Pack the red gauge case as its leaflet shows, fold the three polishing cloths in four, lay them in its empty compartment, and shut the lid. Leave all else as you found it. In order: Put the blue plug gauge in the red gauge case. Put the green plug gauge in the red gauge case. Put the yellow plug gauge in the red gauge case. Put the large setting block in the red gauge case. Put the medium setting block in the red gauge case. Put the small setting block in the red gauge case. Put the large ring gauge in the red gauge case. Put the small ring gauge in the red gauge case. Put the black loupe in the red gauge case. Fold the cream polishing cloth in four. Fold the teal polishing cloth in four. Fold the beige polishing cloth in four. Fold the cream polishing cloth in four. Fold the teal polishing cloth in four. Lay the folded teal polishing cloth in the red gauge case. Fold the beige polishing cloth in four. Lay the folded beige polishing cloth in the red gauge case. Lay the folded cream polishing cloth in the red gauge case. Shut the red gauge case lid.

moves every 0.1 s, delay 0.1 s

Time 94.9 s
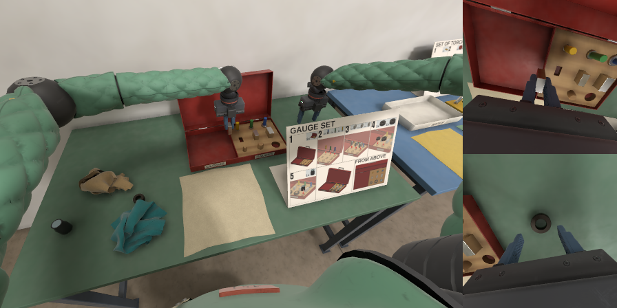C549 R587652432500600500597500525069e656547336 L500641408499600500597501525015e392566343 E486549

R501503499 L526517504
R500500499 L517518503e527514506
L511518501e521512504
L504514500
L502511499
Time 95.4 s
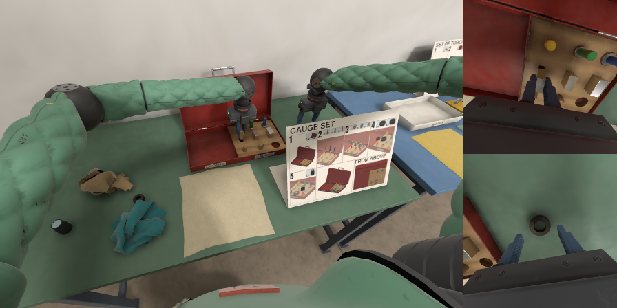C549 R588653432500600500597500525069e656547336 L509652410499600500597501525015e402572346 E486549

L500505499
L499502499
L499500499
hold
hold
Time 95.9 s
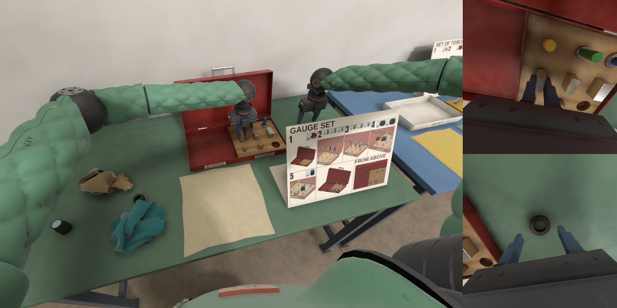C549 R588653432500600500597500525069e656547336 L509654410499600500597501525015e402574346 E486549

hold
hold
hold
L498497498
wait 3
L500498499
hold
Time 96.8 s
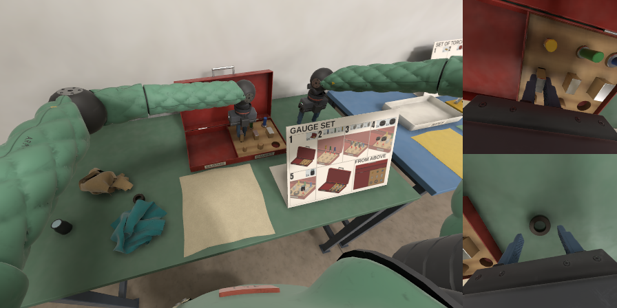C549 R588653432500600500597500525069e656547336 L509654410499600500597501525015e402573346 E486549

L500499499
L500500499
L500501499
L499501499
L499501498
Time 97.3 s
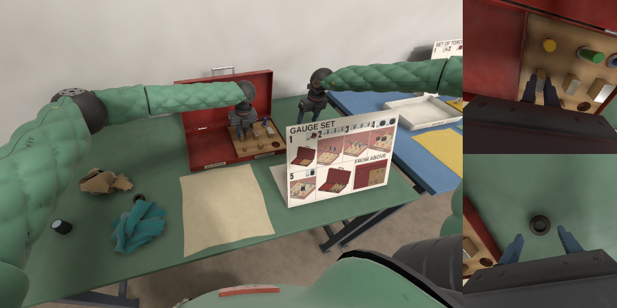C549 R588653432500600500597500525069e656547336 L509655410499600500597501525015e402574346 E486549

L499501498
L500501499
hold
hold
L499498498
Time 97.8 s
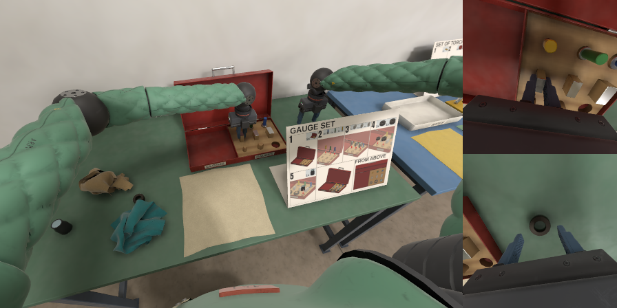C549 R588653432500600500597500525069e656547336 L509656410499600500597501525015e403575345 E486549

hold
hold
L499499499
L499500499
L500502499
L500503499
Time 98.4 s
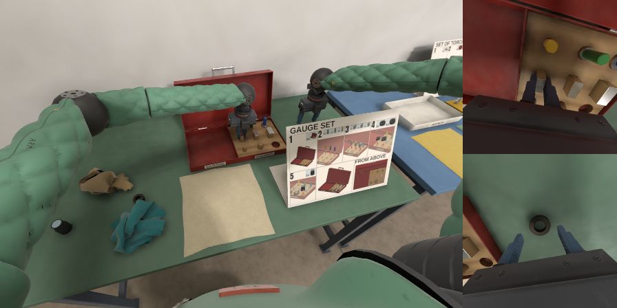C549 R588653432500600500597500525069e656547336 L509657410499600500597501525015e403576345 E486549

L499503498
L499501498
hold
hold
L499499499500500500518
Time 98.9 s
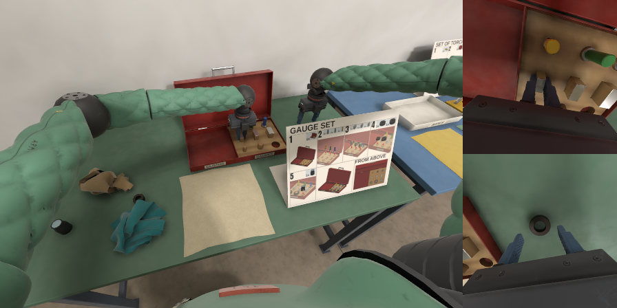C549 R588653432500600500597500525069e656547336 L509659410499600500597501525015e403577345 E486549

hold
hold
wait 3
L500493499
L499488498
L498480498
